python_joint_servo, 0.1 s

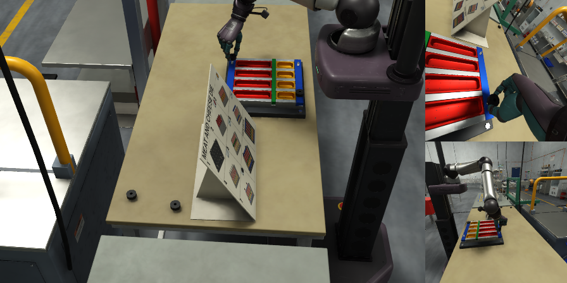R joints 31 86 -44 67 -94 -82 29, 428 -351 940, 0 0 -100, 59 81 0, 12, tips 17 29 124, 16 67 125, 6 45 63, -10 43 56, -22 42 51. Torso joints 930. Base. Camera 324 1269 2058, 9 -71 -70, -100 -9 -3
arm.servo_j([0.543, 1.498, -0.768, 1.178, -1.639, -1.424, 0.512])
arm.gripper.move(0.012)
arm.move_thumb(0.017, 0.029, 0.124)
arm.move_index(0.016, 0.067, 0.125)
arm.move_middle(0.006, 0.045, 0.063)
arm.move_ring(-0.010, 0.043, 0.056)
arm.move_little(-0.022, 0.042, 0.051)
torso.move(0.930)
base.move(0.000, 0.000, 0.000)

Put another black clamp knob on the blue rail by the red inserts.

arm.servo_j([0.563, 1.508, -0.756, 1.166, -1.628, -1.429, 0.492])
arm.gripper.move(0.000)
arm.move_thumb(0.021, 0.063, 0.109)
arm.move_index(0.021, 0.032, 0.109)
arm.move_middle(0.006, 0.045, 0.062)
arm.move_ring(-0.010, 0.043, 0.055)
arm.move_little(-0.021, 0.041, 0.051)
